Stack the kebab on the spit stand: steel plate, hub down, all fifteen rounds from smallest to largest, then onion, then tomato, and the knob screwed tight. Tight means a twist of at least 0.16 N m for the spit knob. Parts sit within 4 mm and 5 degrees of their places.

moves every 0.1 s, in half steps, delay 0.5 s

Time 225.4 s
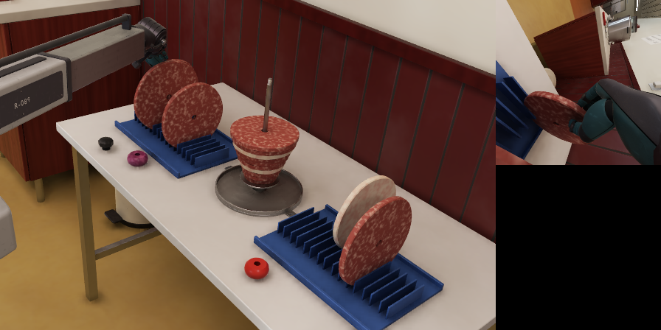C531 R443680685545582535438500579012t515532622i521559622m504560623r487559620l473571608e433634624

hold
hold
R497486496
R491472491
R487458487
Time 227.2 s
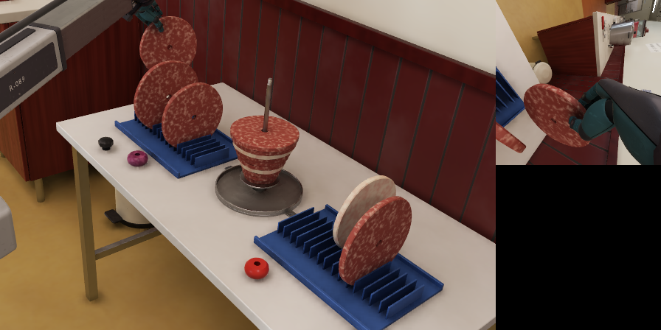C531 R442640681559574534438514577008t517537621i522560622m504559622r488557619l473573608e425602620

R561466423465504462500
R563484415463504463500
R563498411462506465500
R562506408461508467500
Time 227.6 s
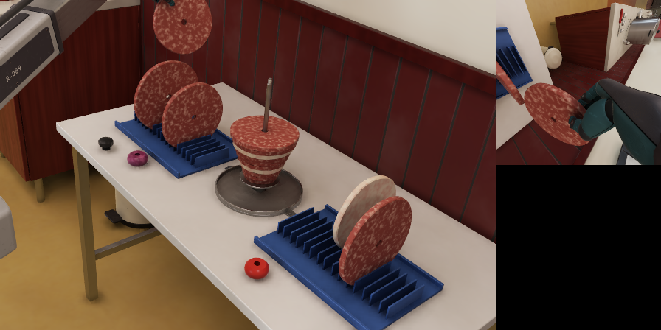C531 R450622676573563527443534575008t517537621i522560622m504559622r488557619l473573608e424583620

R561510406460508468500
R561512406460508468500
R561512406460508468500
R561514406459508470500
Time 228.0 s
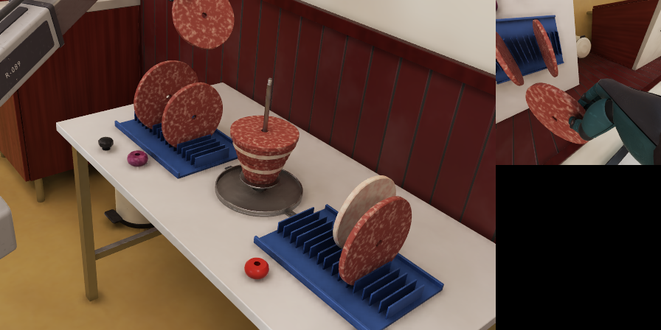C531 R464613658589545511459567562008t517536621i522560622m504559622r488557619l473573608e425576616

R560518407461508471500
R561522406461510471500t498531482m501491496
R561526406462510474500
R559532406463510477500
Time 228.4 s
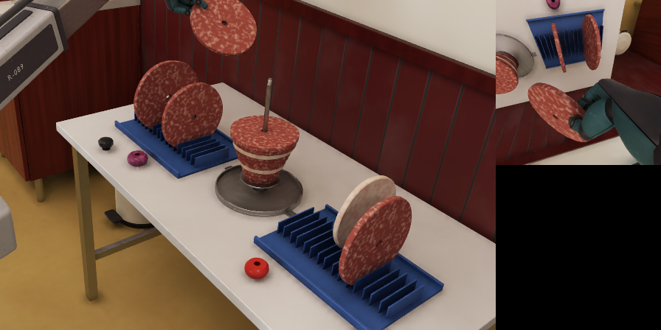C531 R477614639597525497479588542008t517536622i522560622m504558622r488556619l473573608e427581609

R556538407464510477500
R553540413466510478500
R547540425471508483500
R538534438478506486500
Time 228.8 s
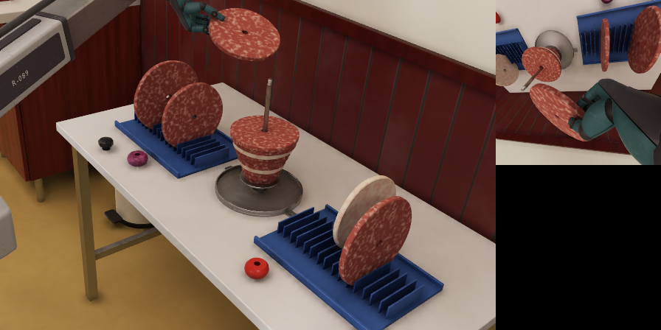C531 R490617619599503487499598517008t516536622i522559622m504558622r488556618l473573608e431591602

R526524457485506490500
R515516474489504495500r500499500
R506508488
R504504493496500498500
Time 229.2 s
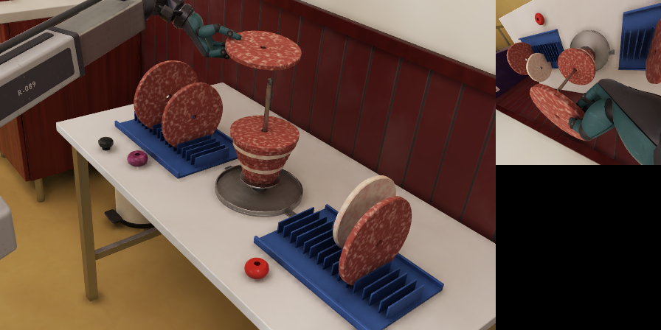C531 R500623603598486483513599496008t516535622i522559622m504558622r488556618l473573608e438605593

hold
R503500499
R503500499499500497500
hold
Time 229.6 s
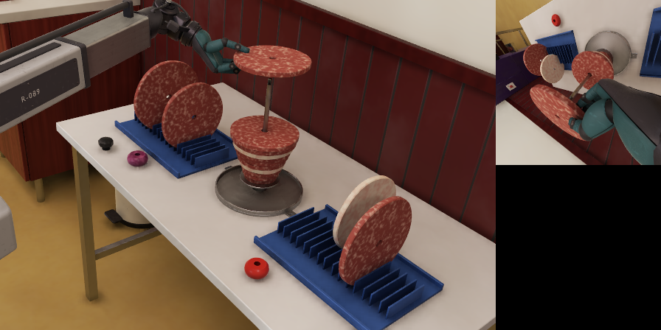C531 R506628593596478482519597483008t516535622i522559622m504558622r488556619l473573608e442613588

hold
R499506497501500498500
R497512496503500499500t498532481i498482493m501492497r500498499
R495516497505500498500
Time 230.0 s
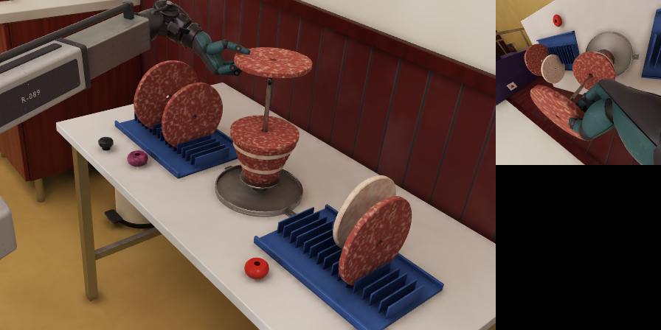C531 R506628592596477482519596482008t516535622i522559622m504558621r488556619l473573608e442614588

R496514498505500498500
R499508497503500499500
R501502498
hold
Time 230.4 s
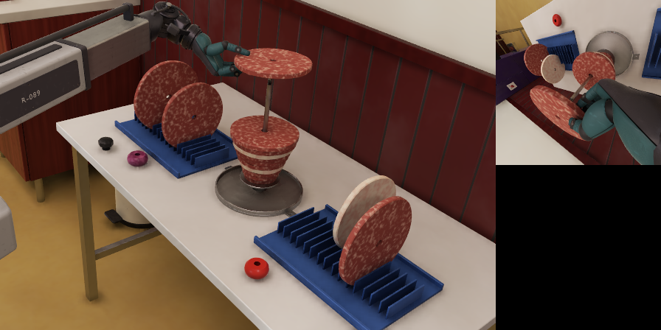C531 R506630592596477482520596483008t516535622i522559622m504558621r488556619l473573608e442615587

hold
R500508496498500499500
R501516494496500498500
R500520496
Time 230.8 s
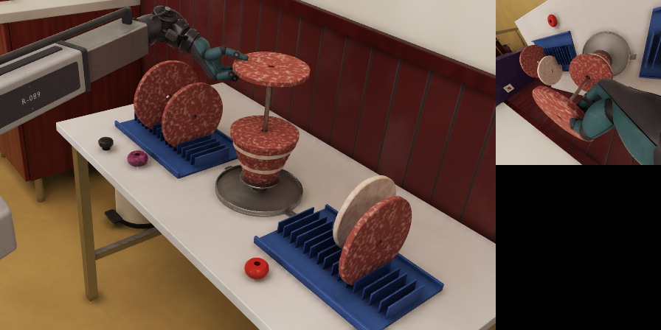C531 R505632592596478481520597486008t514535622i519559622m505558622r487556619l473573608e441617586

R501520498
R502520501
R503520499
R501522498i501481493r501499500
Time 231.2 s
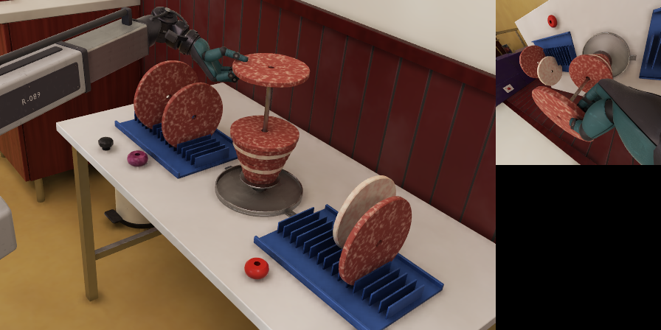C531 R505633591596478481519597485008t514535622i519559622m505558622r487556619l473573608e441618586

R501526498
R502544501499500502500
R502560501501502507500
R502566501503502515500
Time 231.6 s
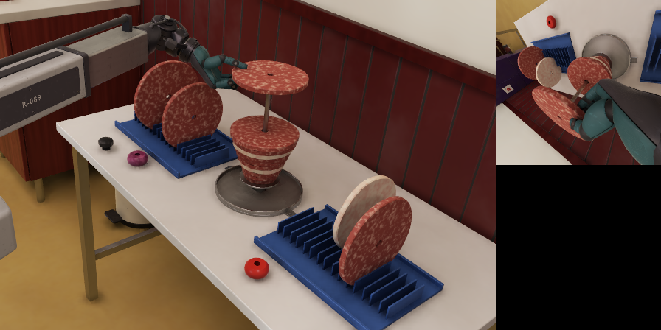C531 R505638591596477481520597484008t514535622i519559622m505558622r487556619l473573608e441622586

R502560501503502520500
R502548501503502515500
R502536501503502508500
R500520500
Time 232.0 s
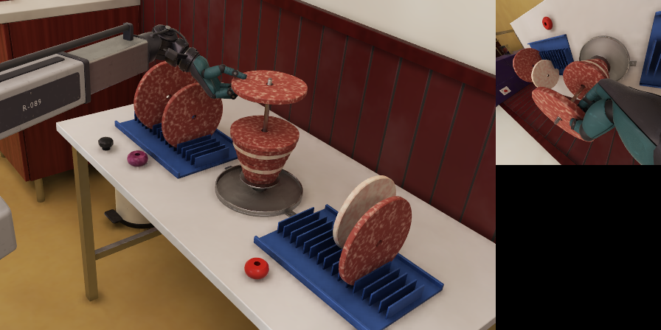C531 R505646591596479481518597484008t514535622i517559622m505558622r488557619l473573608e441627586

hold
R500498500500498500500
hold
hold
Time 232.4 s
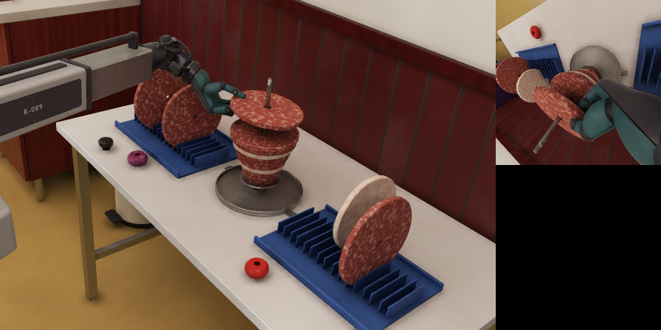C531 R505658591597491479507599487008t513535622i517559622m505558622r488557619l473573608e444633587

hold
hold
hold
hold
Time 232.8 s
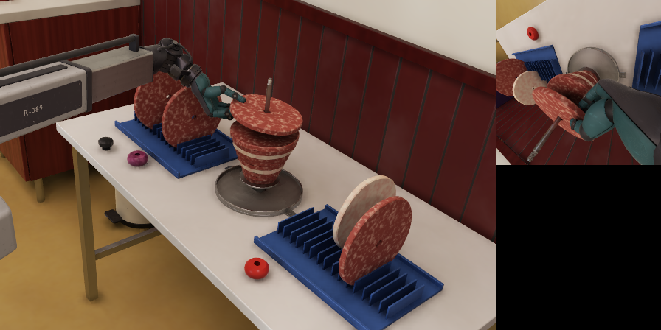C531 R505660591597492479505599487008t513535622i517559622m505558622r488557619l473573608e444635587

hold
R496508503503502508500t500518492i502489497m500496498r500499500
R492514503504502518500t500499500i500499500m500499500r500499500
R489516504505502525500i500501500m500501500r500501500l500501500
R487514504506502528500
R484512505506504528500t500500499i499500499m500501499r500502500l500502500
R484506505505504525500t500499500i499500500l500502500
R481504506t500495500i499507500m500504500r500505500l500505499
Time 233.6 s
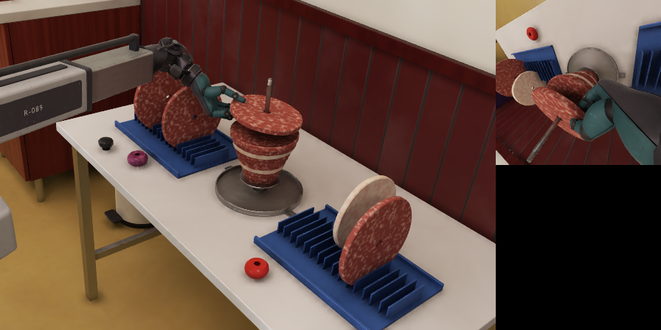C531 R505661591598494479503599488009t513535622i518559622m505559622r488557619l473573608e444634587

R482506504t501492500i500513500m500506500r500508500l500507499
R480510503i503512499m500505500r500508500
R482510504t501496500m500502499l500502500
R479508505i502500500m500499499
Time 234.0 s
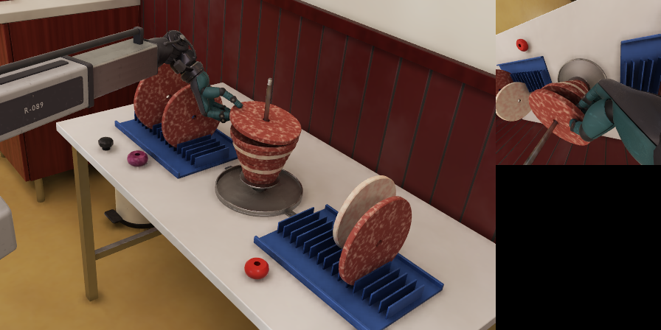C531 R502665592596514477484598492013t514534622i517562622m505561623r488559619l473574608e447629587

R478502504502502501500t501500501i502496501m500498500l500498500
R469494500507508499500i502495501l500498500
R465484494518516496500i501496500l500498500
R477476479530528490500i500497500l500497501
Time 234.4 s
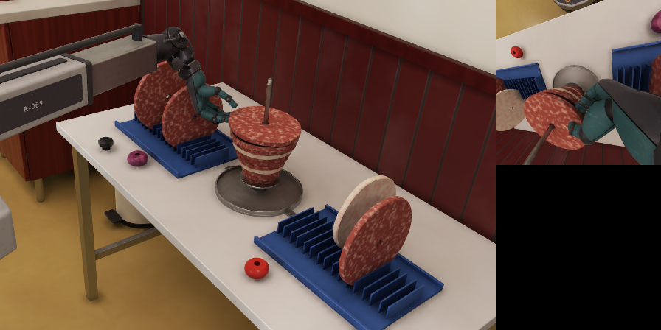C531 R498666593595520476478597493029t514527621i517573622m504570623r488566620l472581607e446628588

R496472469538538488500i500498500
R510472462543544486500l500497501
R518474460543544486500l500497500
R525478459543544486500l500497500
